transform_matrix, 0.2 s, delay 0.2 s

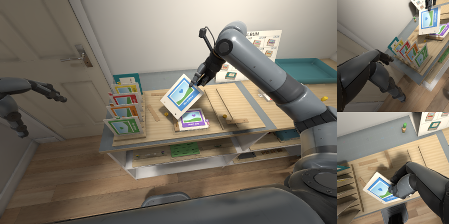R 543 -175 212, -24 68 -70, 57 -48 -67, 0, tips 17 39 122, 24 55 124, 6 54 124, -14 42 57. L 373 294 307, 0 0 -100, -94 34 0, 96, tips 17 13 122, 29 -106 123, 6 -107 125, -18 -107 121. Base. Head -8 52. Camera 125 -10 572, 61 -9 -79, -14 -99 0
right matrix: 0.788 0.568 -0.239 0.543 0.554 -0.484 0.677 -0.175 0.269 -0.666 -0.696 0.212; gripper: 0.000; thumb: 0.017 0.039 0.122; index: 0.024 0.055 0.124; middle: 0.006 0.054 0.124; ring: -0.014 0.042 0.057
left matrix: -0.344 -0.939 0.000 0.373 -0.939 0.344 0.005 0.294 -0.004 0.002 -1.000 0.307; gripper: 0.096; thumb: 0.017 0.013 0.122; index: 0.029 -0.106 0.123; middle: 0.006 -0.107 0.125; ring: -0.018 -0.107 0.121
base: 0.000 0.000 0.000
head: -0.139 0.906

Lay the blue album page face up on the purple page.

right matrix: 0.920 0.342 -0.192 0.529 0.341 -0.456 0.822 -0.215 0.194 -0.822 -0.536 0.182; thumb: 0.020 0.063 0.111; index: 0.023 0.041 0.119; middle: 0.006 0.042 0.117; ring: -0.013 0.042 0.057
left matrix: -0.344 -0.939 0.000 0.372 -0.939 0.344 0.006 0.294 -0.005 0.002 -1.000 0.307
